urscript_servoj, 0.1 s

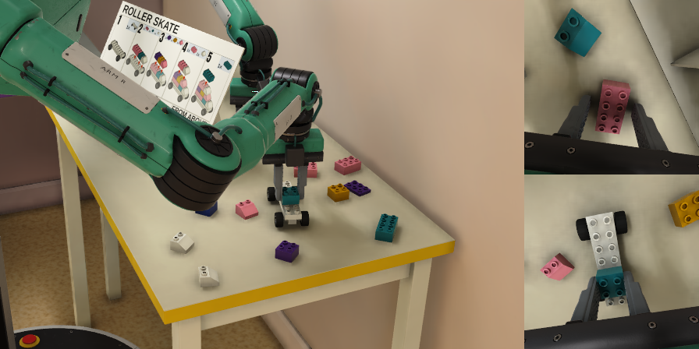R joints 59 10 -83 87 59 -88 -28, 527 56 54, 1 1 -100, 97 23 1, 30. L joints 68 71 -108 113 -114 59 -33, 425 396 17, -1 1 -100, -99 -12 1, 54. Torso joints 687. Base. Camera 585 -1294 799, -7 88 -47, 100 10 3
servoj([1.0222, 0.1778, -1.4544, 1.5134, 1.0235, -1.5324, -0.4945]) # right
rq_move(185) # right
servoj([1.1942, 1.2314, -1.8764, 1.9645, -1.9907, 1.0366, -0.5828]) # left
rq_move(131) # left
set_torso([0.687])
set_base([0.000, 0.000, 0.0000])

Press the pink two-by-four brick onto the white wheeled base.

servoj([1.0176, 0.1766, -1.4620, 1.5067, 1.0156, -1.5285, -0.4948]) # right
rq_move(208) # right
servoj([1.1946, 1.2311, -1.8763, 1.9637, -1.9897, 1.0370, -0.5836]) # left
set_base([0.000, 0.000, -0.0002])
